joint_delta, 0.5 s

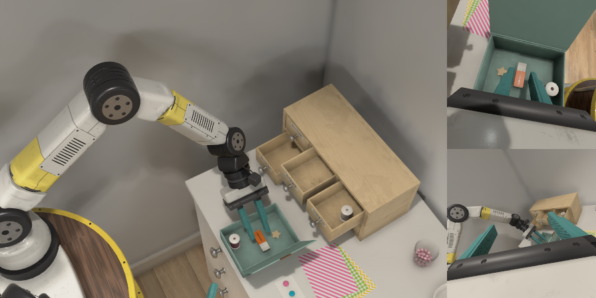R joints 67 6 9 113 65 96 71, 451 -337 1242, 62 77 -18, 69 -64 -34, 110. L joints -3 51 2 96 46 41 57, 630 -65 849, -1 -63 -78, -100 1 0, 33. Camera 304 -673 2350, 20 49 -85, 89 -46 -5

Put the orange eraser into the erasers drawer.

L497530507490507477489500
